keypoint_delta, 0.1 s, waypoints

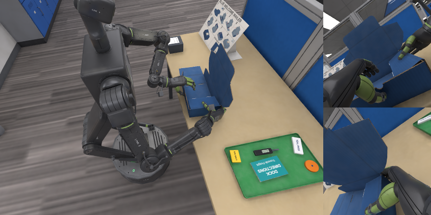R 232 810 593, -8 33 94, 97 23 0, 93, tips 15 -7 124, 21 101 125, 4 101 125, -12 101 122, -28 100 105. L 103 799 690, 58 82 -1, -81 57 -12, 59, tips 15 -9 125, 21 -83 125, 4 -83 125, -13 -83 122, -28 -86 110. Base. Camera 1664, -6 81 58, 100 7 0

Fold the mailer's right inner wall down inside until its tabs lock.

R501503500515504500486497500t496504500i500499500m500500500r499498500l500500500 L502501500501497499494503499t500498500i500500500m500500500r500500500l500500500 B500500500
